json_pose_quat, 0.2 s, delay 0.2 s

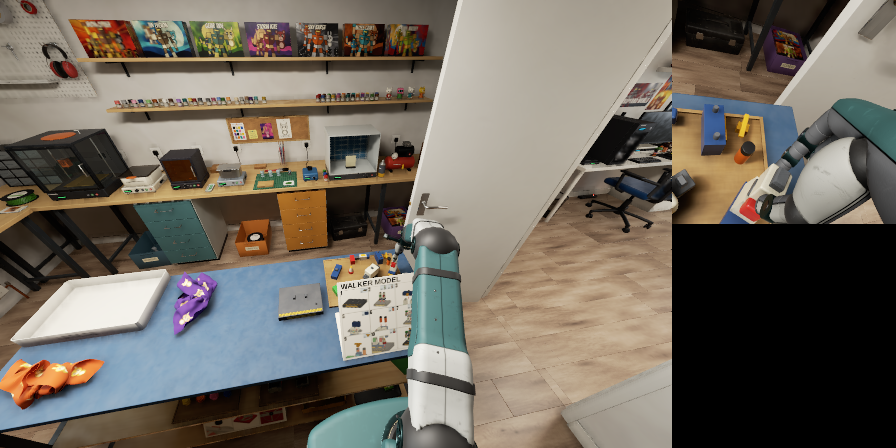R 717 -236 928, -4 22 -97, 79 -59 -17, 12, tips 15 27 124, 15 65 126, 7 44 67. Base. Head -9 38. Camera 25 160 1708, 78 -12 -62, -15 -99 0
{"arm": {"position": [0.717, -0.236, 0.928], "rotation": [0.110, -0.891, -0.440, -0.030], "gripper": 0.012, "thumb": [0.015, 0.027, 0.124], "index": [0.015, 0.065, 0.126], "middle": [0.007, 0.044, 0.067]}, "base": [0.000, 0.000, 0.000], "head": [-0.154, 0.664]}

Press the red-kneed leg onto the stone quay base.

{"arm": {"position": [0.717, -0.236, 0.934], "rotation": [0.112, -0.890, -0.441, -0.030], "gripper": 0.000, "thumb": [0.015, 0.032, 0.123], "index": [0.016, 0.059, 0.124]}}
